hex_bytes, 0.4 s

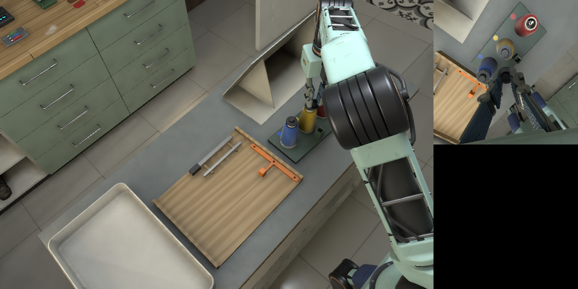R 203 765 617, 0 100 0, 99 0 15, 17. Base. Camera 968, -8 84 53, 100 9 0

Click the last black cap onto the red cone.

AFEAF1850800800800FFF800800800
